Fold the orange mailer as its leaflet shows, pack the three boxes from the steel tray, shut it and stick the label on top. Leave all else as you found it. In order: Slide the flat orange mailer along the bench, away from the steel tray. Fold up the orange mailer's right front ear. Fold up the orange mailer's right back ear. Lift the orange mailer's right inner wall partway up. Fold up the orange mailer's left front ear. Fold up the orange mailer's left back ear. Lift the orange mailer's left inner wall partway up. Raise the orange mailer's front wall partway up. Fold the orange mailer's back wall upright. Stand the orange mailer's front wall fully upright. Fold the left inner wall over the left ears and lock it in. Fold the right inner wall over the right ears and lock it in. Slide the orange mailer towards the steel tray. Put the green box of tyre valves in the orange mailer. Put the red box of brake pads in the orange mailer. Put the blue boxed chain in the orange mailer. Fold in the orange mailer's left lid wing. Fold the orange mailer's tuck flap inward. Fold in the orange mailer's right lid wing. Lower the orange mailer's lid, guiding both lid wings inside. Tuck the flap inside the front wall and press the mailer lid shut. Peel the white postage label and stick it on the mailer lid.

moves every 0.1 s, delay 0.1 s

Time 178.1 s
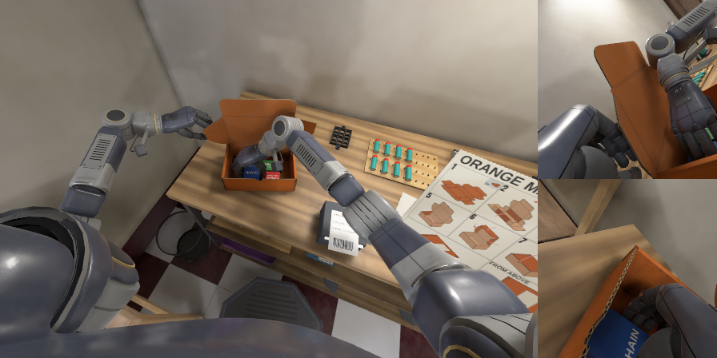C557 R483654354500600500400500502064t516507624i521586625m504585625r487587622l473589609e555607295 L452623371558579520426562474005t515463624i521444625m504443625r488442622l472441609e398605282 E509557

L521500481501494497500i500499500
L523499487502489495500i500498500
Rm500503501 L525499493503487494500
L524499497503487494500i500496501e519521478
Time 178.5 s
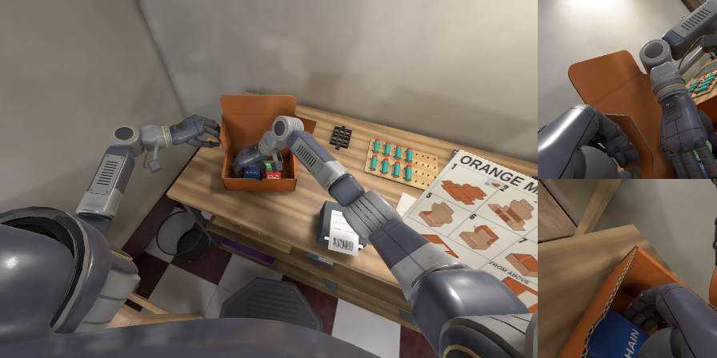C557 R483654354500600500400500502064t516507624i521587625m504585625r487587622l473589609e555607295 L460623365559575529432566467004t515463624i521445624m504443625r488442622l472441609e401613271 E509557

L515499499502492496500e512512487
Rt498501500 Li500499501e505504497
Rm500503501 Li500501500m500497501
L502500500
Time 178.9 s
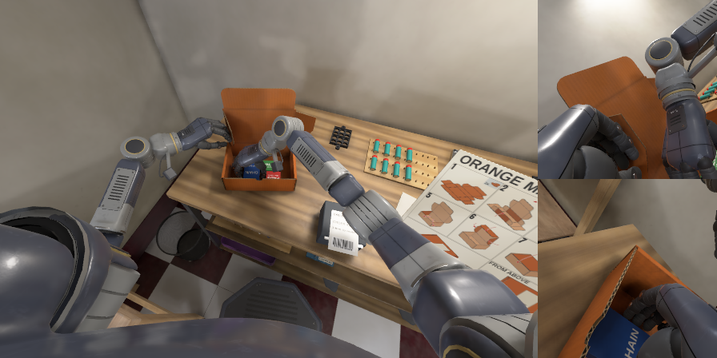C557 R483654354500600500400500502064t515507624i521587625m504586625r487587622l473589609e555607295 L465623365559571537439570462005t515463624i521442626m504445625r488442622l472441609e407619265 E509557

R502500498m500504501
R508483499i501500500 Lm500496501
R514462500500500500500t500499500 L501499497t500505500i500495500m500492501r500496500l500495500
R522452501t501499500m500499500 L496499488m500491501r500495500
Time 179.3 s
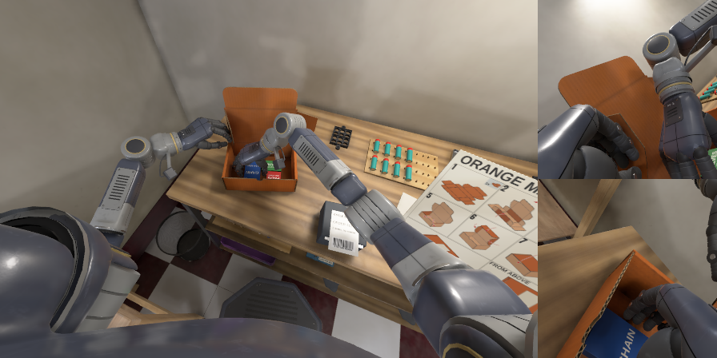C557 R485649354500600500400500502065t514508624i521587625m504589626r488587622l473589609e556607295 L465623365560571537439570462006t515464624i521443625m504443625r488442622l472441609e407619264 E509557

R529454500500500501500m500497499 L494498479500500501500i500495500m500491501
R530460498499501504500t501500500 L505496473498499505500i500496500m500496500e498501480
R529467496498503508500 L520494471495499509500i500498500m500500499e491495485
R529473494498505512500 L533492470492499512500i500500501m500502499e484488495
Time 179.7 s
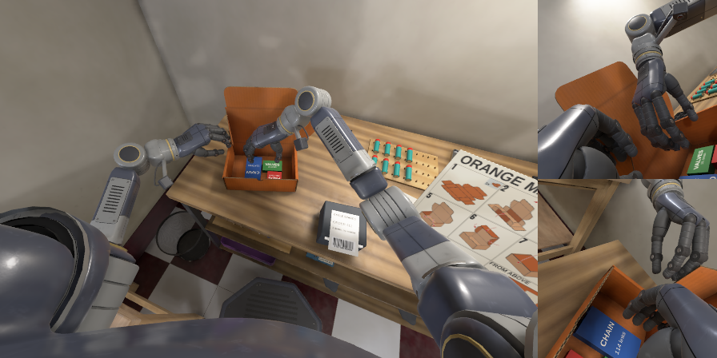C557 R497630354495600500400495503065t515507624i521587625m504587625r488587622l473589609e563604296 L466622356556575536436566460017t515468624i521437625m504435625r488437622l473436609e408620258 E509557

R529478492497506515500 L538491471491499514500i500501500m500503500e479483508
R528480491497507516500 L534493475491497514500i500501500e481483517
R527481491497507516500 L526496481491493511500e488487520
R527481491496506516500 L516499488491489507500
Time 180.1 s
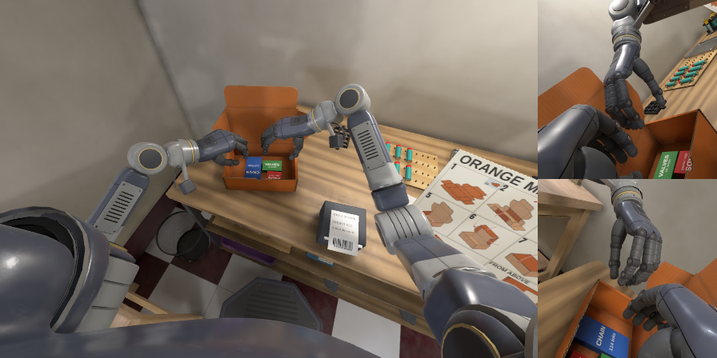C557 R508620351473596498405473514065t515507624i521587625m504587625r488587622l473589609e571610289 L479620344538589526427546450016t515468624i521438625m504438625r488437622l473436609e400614259 E509557

R526481491496506517500 L509503492492485505500
R526481494497507517500 L504505496493484504500
R525483497497507516500t500496500i500504500m500505500r500505500l500504499 L502505498493484504500
R524485502496507516500t500490500i500510500m500510500r500510500l500508497 L501505498493483504500
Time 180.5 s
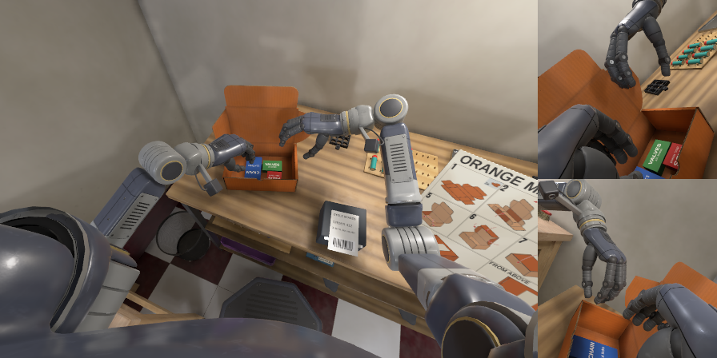C557 R519611349449586497416451525065t515507624i521587625m504587625r487587622l473589609e574616281 L482621342526594522437534430016t515468624i521438625m504438625r488437622l473436609e401615263 E509557

R523487508494507515500t500490500l500508497 L501505499493483504500
R520489514492507514500m500506500e506496503 L500506499493484505500
R519490520490507513500 L500506498492484505500
R518492525489507512500r500501500 L501505499493484504500
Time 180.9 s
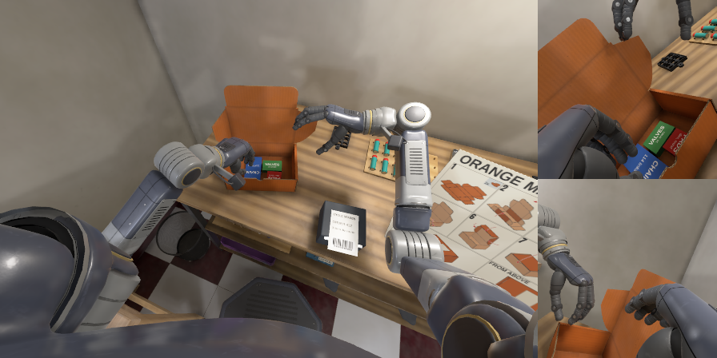C557 R527605354430572495433437539084t515497624i522596626m504596625r487597622l473597606e576617279 L482624341514598516454521414016t515468624i521438625m504438625r488437622l473436609e409620268 E509557

R516493528489507512500 L501506499493484504500
R516494530489507512500 L500506498493484505500
R516494532490507512500 L501506498493484505500
R515494532490508513500 L501507499493484504500
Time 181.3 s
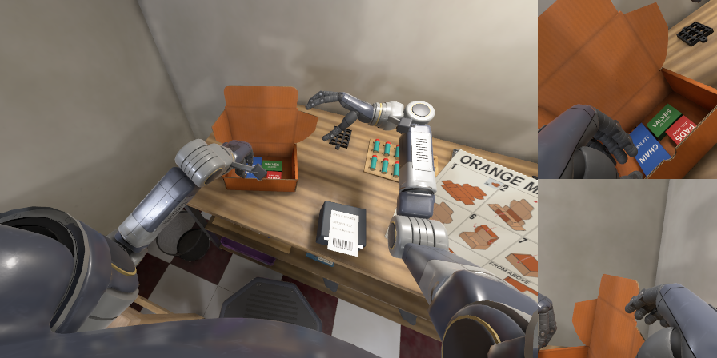C557 R535602367418556492450434556085t515496624i522596626m504597625r487597622l473597606e577612285 L482627340505600508476509403016t515468624i521438625m504438625r488437622l473436609e415621277 E509557

R514495529490507512500 L500509499493485504500
R509497517494504507500 L500517498496491503500e506501504
L500525498499497501500e500505487
L500526498
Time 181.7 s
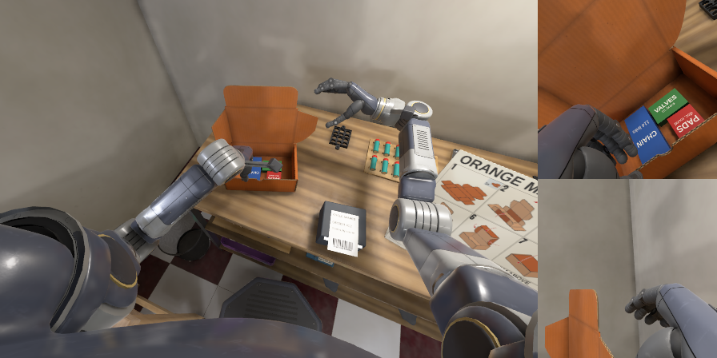C557 R539600377410543493464436567085t515497624i522596626m504597625r487597622l473597606e577605291 L482633340500600500494500400016t515468624i521438625m504438625r488437622l473436609e420621283 E509557

R499499497500501499500 L500522498
L500513499
hold
hold
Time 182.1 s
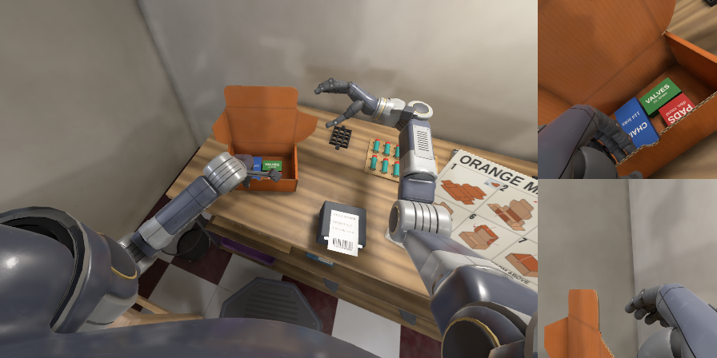C557 R539600377410544494464436568085t515496624i522596626m504597625r487597622l473597606e577606291 L482641340500600500494500400016t515468624i521438625m504438625r488437622l473436609e420624276 E509557

Lt500497500i500504500m500504500r500505500l500504500
Lt500496500i500505500m500505500r500506500l500505500
Li500505500m500505500l500505500
Lt500496500i500505500m500505500r500506499l500505500
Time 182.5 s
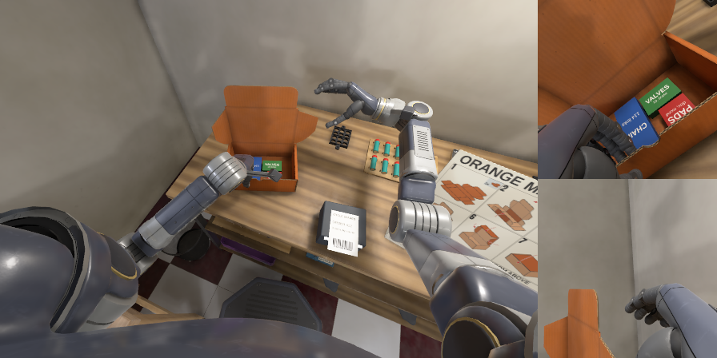C557 R539600377410544494464436568085t515496624i522596626m504597625r487597622l473597606e577606291 L482641340500600500494500400009t515466624i521441626m504441625r488442622l472440609e420624276 E509557

Li500501500m500501500r500506499l500505500
Lt500497500r500501500l500505500
Lt500496500l500504500
Li500499500
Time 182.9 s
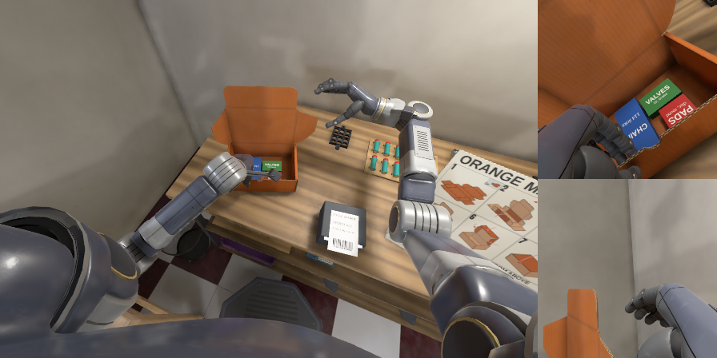C557 R539600377410544494464436568085t515496624i522596625m504597625r487597622l473597606e577606291 L482641340500600500494500400004t515462624i521443626m504443626r488445622l472445609e420624276 E509557

Lt500496500
Lt500499500i500502500m500501500r500501499
Lt501488495i500508497m500505498r500503499l500501499
Lt503476488i499515494m500508496r500504498l501502499
Lt504468482i499518491m501510495r500504498
Lt504470484i499517493m501508496r500504498
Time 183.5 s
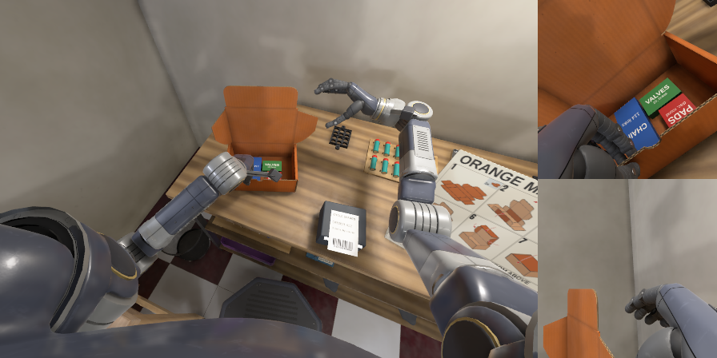C557 R539600377410544494464436568085t515496624i522596625m504597625r487597622l473597606e577606291 L482641340500600500493500400000t515458623i521445625m504445625r488445622l472447609e420624276 E509557

hold
R500499499 Ll500501500
Li495517492
L500503499
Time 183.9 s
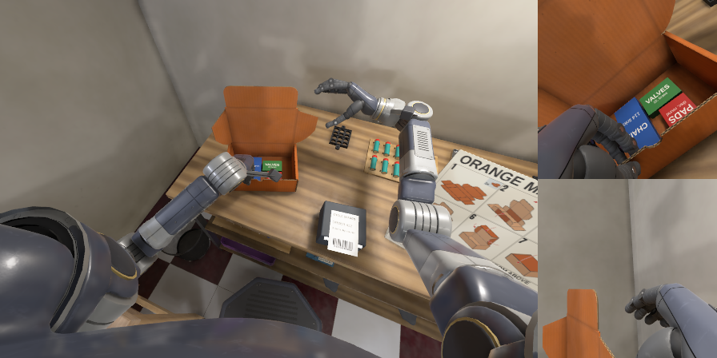C557 R539600377410544494464436568085t515496624i522596626m504597625r487597622l473597606e577606291 L482641340500600500493500400000t516458623i525446625m505445625r487446621l473447609e420624276 E509557

L499505499
L498505499
L498505500
hold
hold
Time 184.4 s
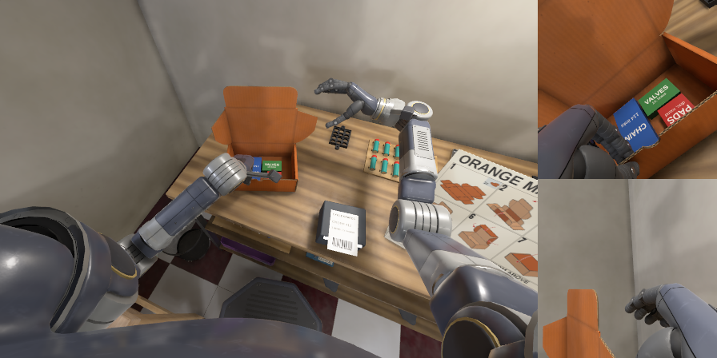C557 R539600377410544494464436568085t515496624i522596625m504597625r487597622l473597606e577606291 L482641340500600501493501400000t515457623i517446625m505446624r487446621l472447609e420624276 E509557

hold
hold
R498500500 Ll500502499
R497500500
R498499500
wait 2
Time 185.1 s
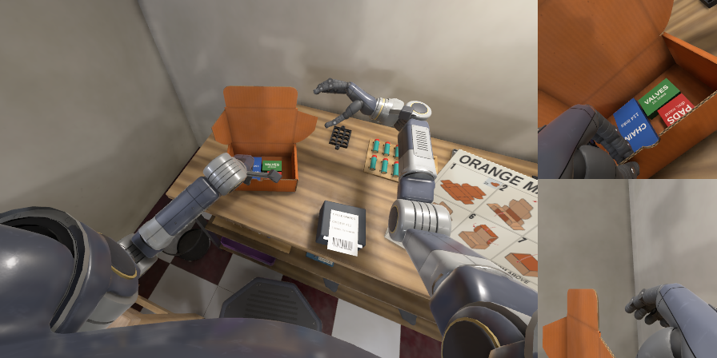C557 R538600377410544494464436568085t515496624i522596625m504597625r487597622l473597606e576606291 L482641340500600501493501400000t515457623i517446625m505446624r487446621l472448609e420624276 E509557

R487499500502500500500t500504500i499497500m500497500r500497500l500498501
R474499500504499499500t500508501i499496500
R468500499504499499500t500502500i500497500
R469499499504500499500t500509501i500495501m500497500 Lt503471484m500507497l499501500
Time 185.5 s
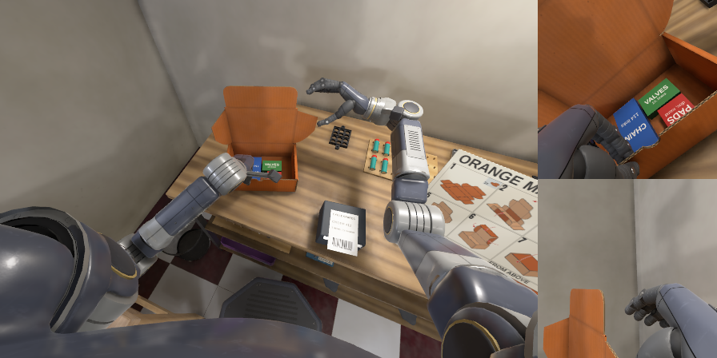C557 R531600377411545495463434565077t515501625i521593625m504594625r487595622l473596607e574607291 L482641340500600501493501400000t515457623i517446625m505446624r487446621l472448609e420624276 E509557

R470499500505500499500t501519500i500490501m500494500
R472499499506499499500t500501499i500497500m500496500r500497500l500497501e492502500
R482499498510499498500t500498499i500499499m500495500r500496500l500496502
R493499496514499497500t500494499i500504499m500499500r500494500l500495502
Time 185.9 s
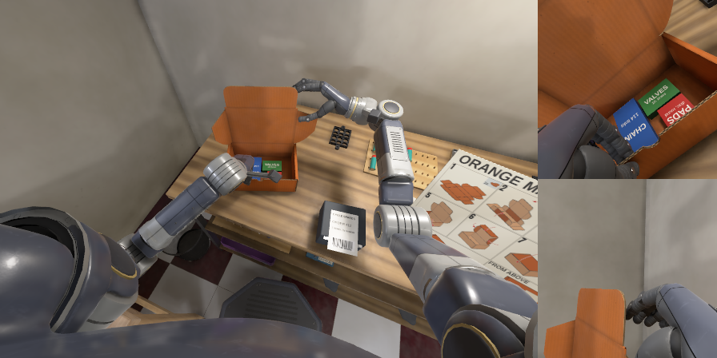C557 R519600377411546498461429559062t515511625i521587626m504590625r487593622l473594608e569609291 L483642340500600501493501400000t515457623i517446625m504446624r487446621l471448609e420624276 E509557

R499499495516499497500t500505500i500499500m500498500r500495500
R500499495517499497500t500501500i500498500r500498500
R499499495517499497500t500505500i500496500m500498500r500498500l500499500
R499499494517499497500t500497500i500499500m500499500r500499500
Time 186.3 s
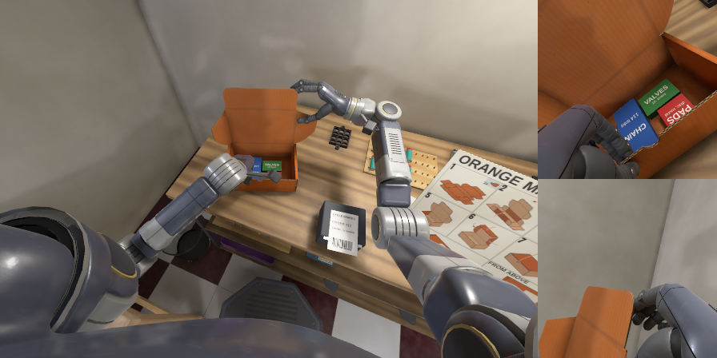C557 R519600376414550509457419539062t515510625i521587626m504588625r488588622l473590609e568610290 L482642340500600501493501400000t515457623i517446625m504446624r487446621l471447609e420624276 E509557

R499499494517499497500t500497500 Lt502471485i502518492
R499499494517499498500
R499500493518499499500i500501500 Li500516492
R499500493518500499500t499500500r500499500l500499500 Li495511495m500506498r501503499
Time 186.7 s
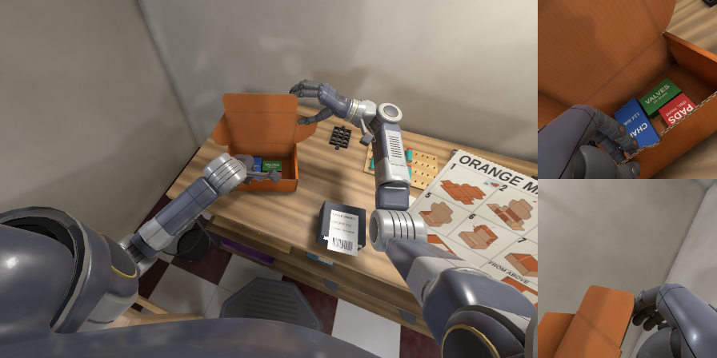C557 R519600374415549521454413516064t517508625i520586626m504587625r488587622l473589609e568612289 L482642340500600501493501400000t516458623i527446625m504446624r487446621l471448609e420624276 E509557

R499500492518500499500t498505500i501498500m500498500
R499501493518500499500t497511499i501494500m500497500 Li500516493l502502499
R499502493518500499500t496517499i501492500m500496500
R499502493518499499500t495515499i501492500m500496500
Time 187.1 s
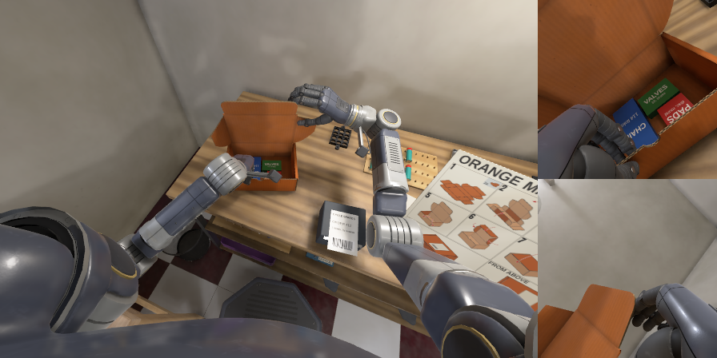C557 R519600372416543533452412493060t521510625i520585625m504585625r488586622l473588609e566614286 L482642340500600501493501400000t515457623i522445625m504445625r488446621l471447609e420624276 E509557

R500503493518499499500t494508500i501495500m500499500
R499504494519500499500t493502500i501497500
R499505495519500498500t493499500i501499500r500499500
R499506495518500498500t493495500i501500500r500498500l500499500e502502498
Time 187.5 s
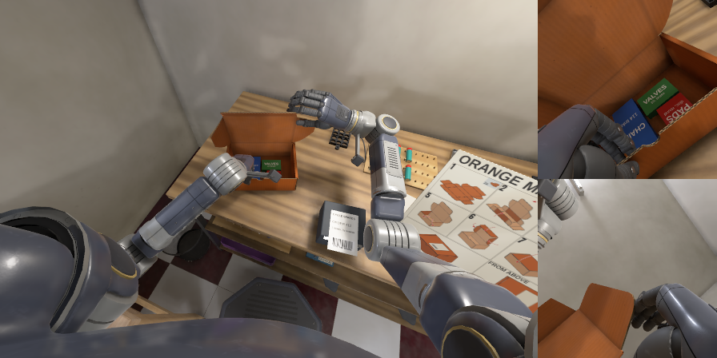C557 R519601369417534544451418471050t522518625i520582625m504583625r488586622l473588609e565616285 L482642341500600501493501400000t515457623i522445625m504445625r488446621l471447609e420624276 E509557

R499508495518501498500t492492500i501501500l500498500e502502497 Lt501473485m501507496l502503499
R499509495518501498500t492493500i502499500m500499500r500496500l500497500e500502497
R499511497515501497500t490490500l500497500
R499514499510501497500t489489500i502498500
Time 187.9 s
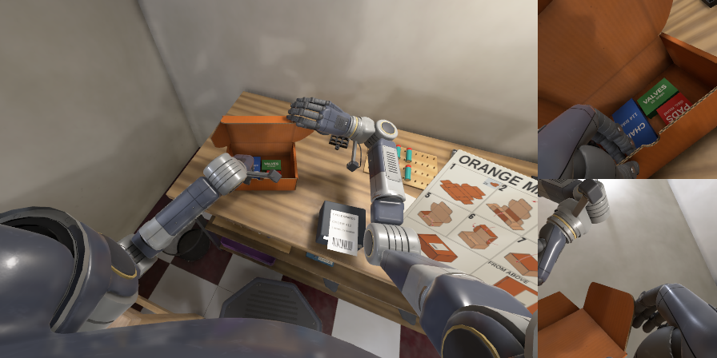C557 R519603368418524552448429452047t522520624i519583625m504583625r488583622l473585609e565617283 L482642341500600501493501400000t515457623i522445625m504445624r488446621l472448609e420624276 E509557

R499520502499501497500t488486500
R498524505490501497500t489485500i503497500
R498524508491501497500t491485500
R498521509t493487499i503494500 Lt501473486i498517492l503502499
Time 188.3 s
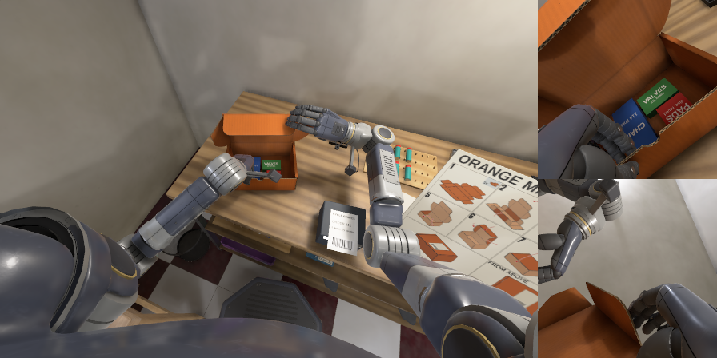C557 R519610369420528553446429455055t514513624i520586625m504582625r488582622l473584609e565618282 L482642341500600501493501400000t515457623i522445625m504445624r488446621l472448609e420624276 E509557

R498513506t498496500i502497500r500498500l500498500
R499506502t504511500i500496500m500497500r500497500l500497500
Rt505514500
hold
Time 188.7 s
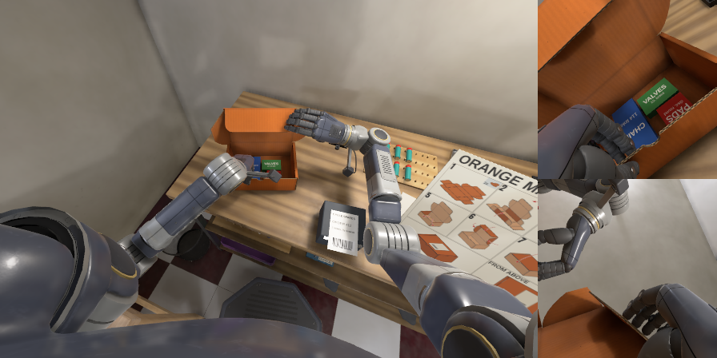C557 R519614370420529553445429456057t512512624i522584625m504583625r488580622l473582609e565617284 L482642341500600501493501400000t515457623i522445625m504445624r488446621l473448609e420624276 E509557

hold
R519497498t501494501m500499500r500503500l500503500
R536491495498500499500t501501501i500499501r500496500l500495500
R535488497494502494500t500510500i500499500r500488500l500488500
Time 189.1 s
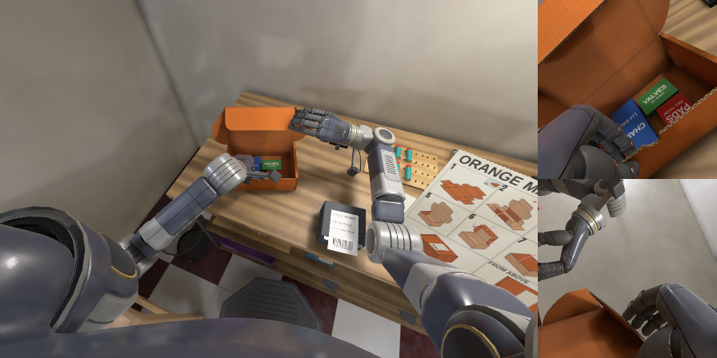C557 R524613370420530553444430456051t515517624i521584625m504582626r488580622l473582609e567617284 L483642340500600501493501400000t515457623i522445625m504445624r488446621l473448609e420624276 E509557

R522488499490503489500t500512500i500501500
R514487501489503488500t500511500r500487500l500488500
R511488502488504487500t500510500r500487500l500488500
R510488502488504487500t500502499i500498500m500498500r500502500l499502501
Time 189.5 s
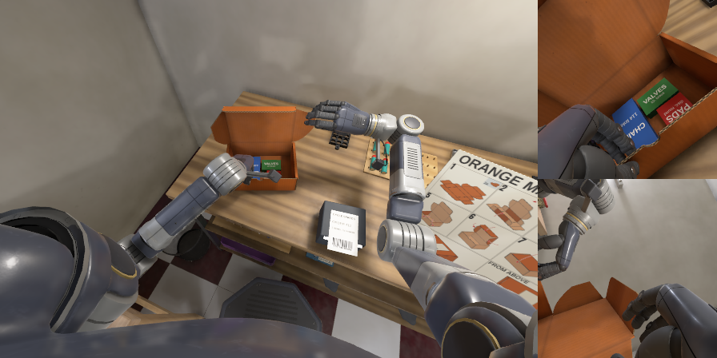C557 R534608370429548551432434468039t515529625i521584625m504582626r488566622l473567609e572615283 L482642340500600501493501400000t515457623i522445625m504445624r488446621l473448609e420624275 E509557

R511488502488504487500t501510496i500491499m500494499r500512499l500512500
R510489503488503487500t500503500i500493500m500492500r500496499l500496500
R510491504489504487500t500500501i500488500m500488500r500494500l501493499e514484510
R508496505489504488500i500489500m500488500r500488500l501488499e513483511
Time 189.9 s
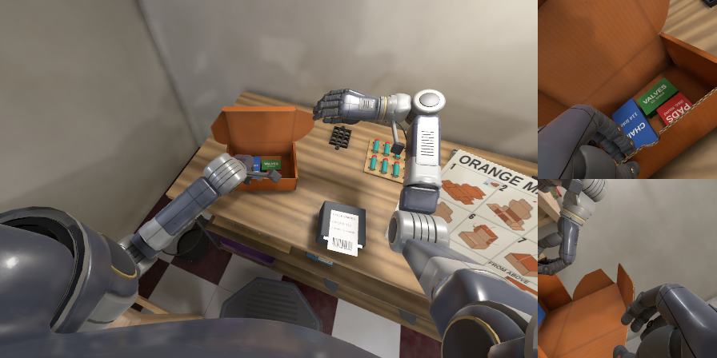C557 R539605371443570543419444484025t515536623i521577625m504575625r487566622l472568610e577610287 L482642340500600501493501400000t515457623i522445625m504445624r488446621l473448609e420624275 E509557

R506501507488504489500t500501501i500488500m500488500r500495500
R505507509488505497500t500503500i500488500m500488500
R505514511488507505500i500490500m500495500l500499500
R504521513488508509500i500495500m500495500
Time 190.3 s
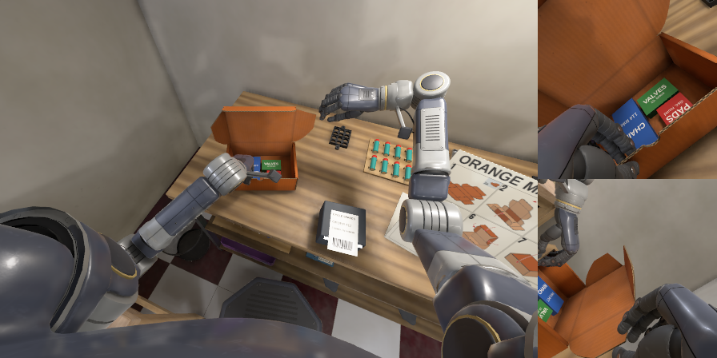C557 R543607374453582533413451500011t515536625i521562625m504561626r487558622l473560609e581604291 L482642340500600501493501400000t515457623i522445625m504445624r488446621l473448609e420624275 E509557

R502524515488508510500t500505498i500498499m500498499 Lt501473487i498518492m500507498r501504498l501501499
R501527516488508510500t501515494i499494497m500495498
R499527516489508509500t500503499i500498499m500499499
R488520510493506506500t501507498i500495499m500498499
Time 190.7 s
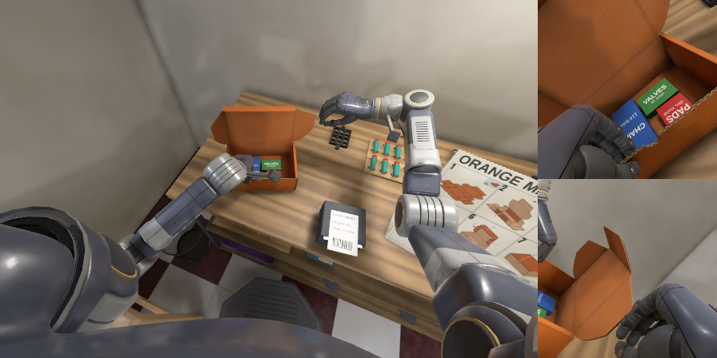C557 R544618381444580523422440520000t515544621i521556624m504556624r487558622l473560609e579603293 L482642340500600501493501400000t515457623i521445625m504445625r488446621l473448608e420624275 E509557

R478511503496504503500t501505499m500499500
R478505492t502512495i499493498m500497499
R483501482t501508496i499494498
R489501474t500491503i500502501m500502501
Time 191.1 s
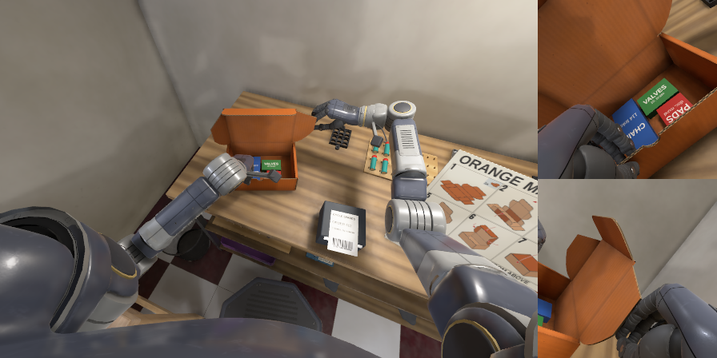C557 R536623380442579521426438527000t515547621i521555624m504555624r487558622l473560609e575606292 L482641340500600501493501400000t515457623i521445625m504446625r488446621l473448608e420624275 E509557

R493503471
R489504472t500491503i500502502
R482503475500501501500m500501501 Lt501473486m501507497r500503499l501500500
R478501481501505503500i500503501
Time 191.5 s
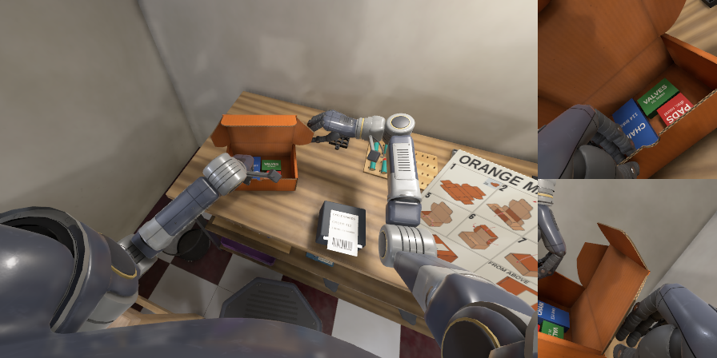C557 R531624369442579522427438528004t515538624i521555625m504557625r487558622l473560609e572616281 L482641340500600501493501400000t515457623i521445625m504446625r488446621l473448608e420624275 E509557

R476500487502510505500
R474499493503514506500i501503500e485519470
R475499497504514506500i501503501
R484499499503509504500i501503501 L499505499m500507496r500504498l499500500
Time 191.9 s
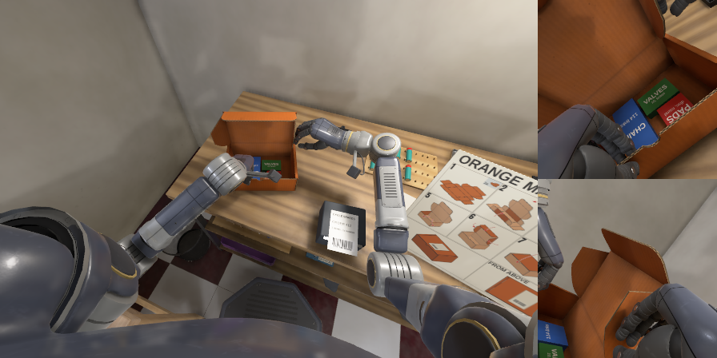C557 R522624365441573534437432537005t515537624i521556625m504557625r487558622l473560609e566625269 L482642340500600501493501400000t515457623i521445625m504445625r488446621l473447608e420624275 E509557

R494500500501503502500i501503501
hold
Ri500501500
L499500500500500500500
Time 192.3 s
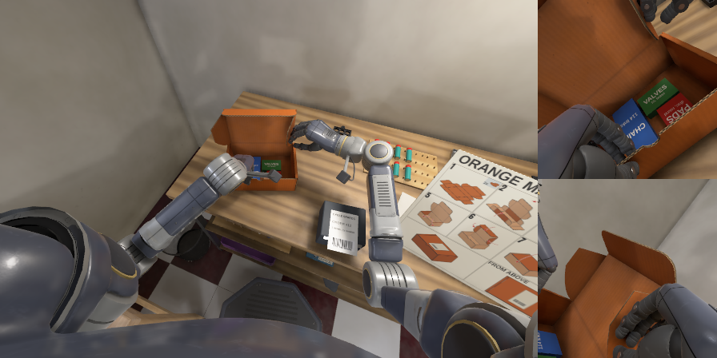C557 R519624365441571539441430539005t515537624i522558626m504556625r487558622l473560609e564628265 L482642341500600501493501400000t515457623i521445625m504445625r487446621l472447608e420624276 E509557

hold
Rm500502501
hold
hold
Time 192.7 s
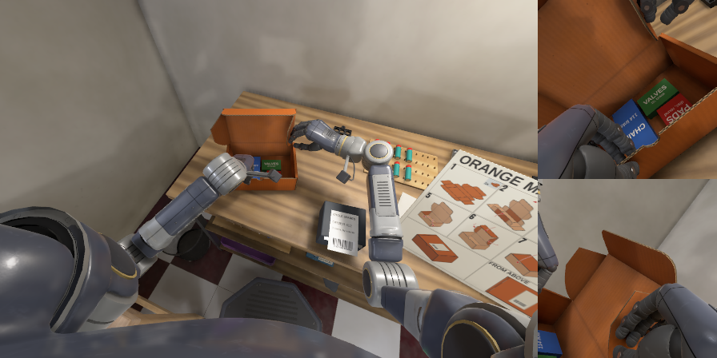C557 R519624365441571539441430539006t515537624i521558626m504557625r487558622l473560609e564628264 L482641340500600501493501400000t515457623i521445625m504445625r487446621l472447608e420624275 E509557

Ri500501500m500501500 L500499499
Ri499500500
Ri500499500
Ri500500501
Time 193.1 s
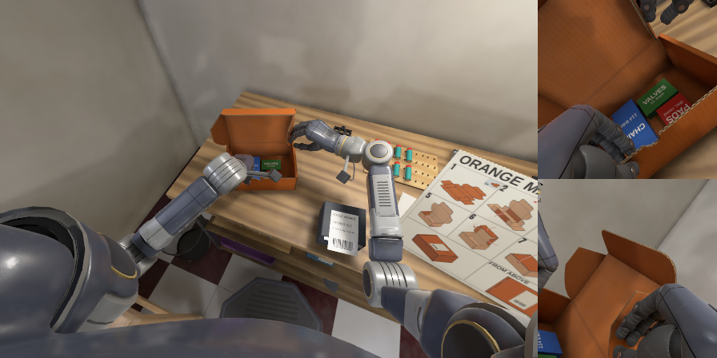C557 R519624365441571539441430539006t515537624i521557625m504557625r487558622l473560609e564628264 L482641340500600501493501400000t515457623i521445625m504445625r487446621l472447608e420624275 E509557

R501499499t500495500i501505500m500505500r500504500l500504500 Lt501480491i499514494m501506498r501503499l501500500
R510498502t500487500i500516499m500512499r500509499l499512500 Lt500493497i500505498m500502499r500501500l501500500
R520496504t500479500i500523499m501527499r500515500l498519501 Lt500501500i500499500m500499500r500499500l500499500
R525496505t500475500i500532498m500526500r500526500l498524500 L500500499t500502500i500498500m500498500r500498500l499498500
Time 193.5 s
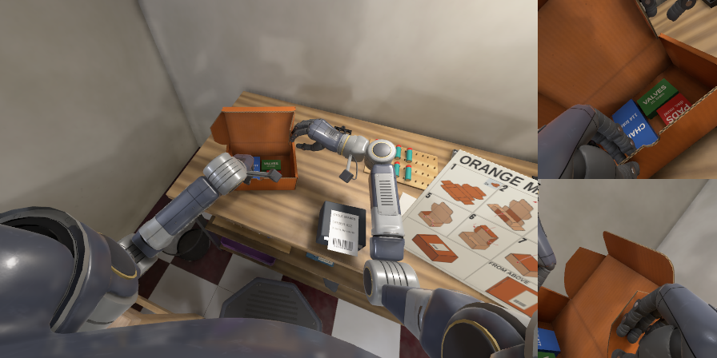C557 R522623366441571539440430539020t515529624i521564625m504565625r487564621l472567609e565627265 L482641340500600501493501400000t515458623i522444625m504445625r487446621l473447608e420624276 E509557

R526496505t500476500i499537496m500523501r500522501l501520499 Lt500503500i500497500m500497500r500496500l499496500
R525495505i499532495r500515500 Lt500504500i500496500m500496500r500495500l499495500
R523495505499500500500i500522495r500509499 L500498499t500514501i499488500m500488500r500488500l499489501
R515495505496499500500i500505499l501502500 L499486499499500500500t500522501i499481500m500483500r500482501l500479501
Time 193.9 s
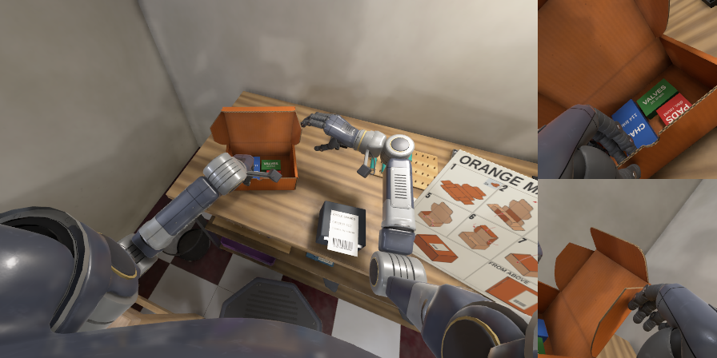C557 R533621368441571538441430539080t515503625i520605621m504591626r487588622l472590609e568625268 L482641340500600501493501400006t515462623i522440625m504441625r487441621l472442608e420624275 E509557

R507494505494497501500i501488504l500502499 L497474499t500528501i500476500m500480501r500478501l501476502
R503494506493496501500i501483506l500503499 L490468499500502498500t500527500i500477500m500479501r500475501l500476500
R502493506492496501500 L480467500499504495500m500482500r500482500l501483498
R501493505492497501500i500493502 L466470501499506491500e480495487
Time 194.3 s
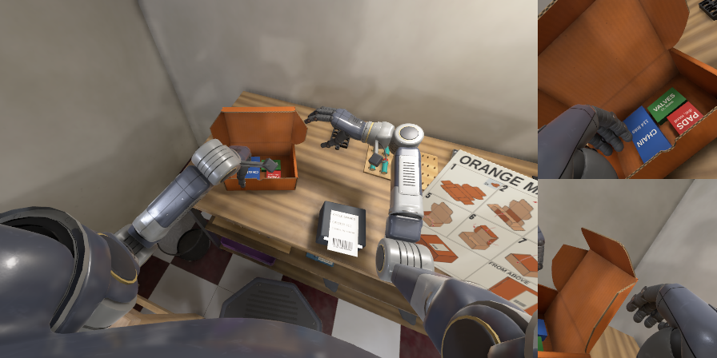C557 R537619371439573529440433543077t515502624i521596625m504592626r487592621l473591608e571621274 L479630340502600500491500400062t515492625i521413626m504417626r487414622l471414610e419622280 E509557

R502493505492497501500 L455473502499508488500l501495498e477497475
R502493505492496501500 L451473502498509487500e479497475
R503493505492496501500 L452473502498510487500e480493481
R503494506492497502500 L453475503499510486500e481489487
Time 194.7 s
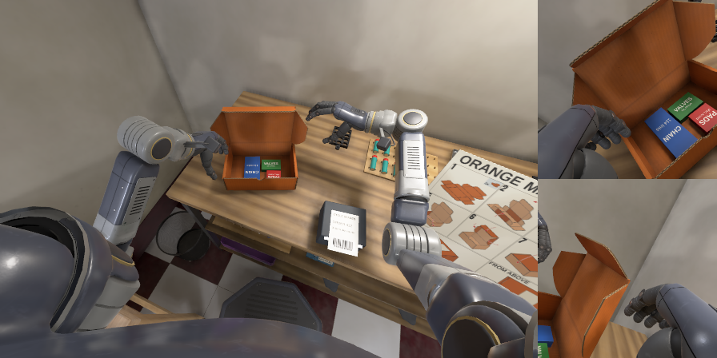C557 R538616373436575516438437547075t515502624i521592626m504592626r487592621l472594608e575615282 L461618342520598497479501402075t515498624i521409626m504409625r487408622l473408608e411620272 E509557

R503494506492497502500 L455476504499510486500
R503493505492497501500 L463479507499510487500
R503493505492496501500 L471484512500511487500
R503494505492496501500 L482490517502513488500
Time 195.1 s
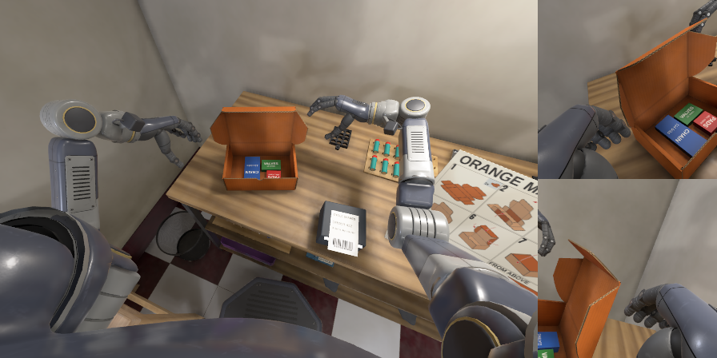C557 R539614375434575503437442552075t515502624i521592626m504592626r487592621l472594608e577608289 L443608344538592491465505406075t515498624i521409626m504408625r487408622l473409608e403615269 E509557

R503494505493497501500 L492495522505513489500
R502494505493497501500 L500499527506513490500
R501494505492496501500 L504502530506513490500
R500494505492496501500 L506504531506513490500
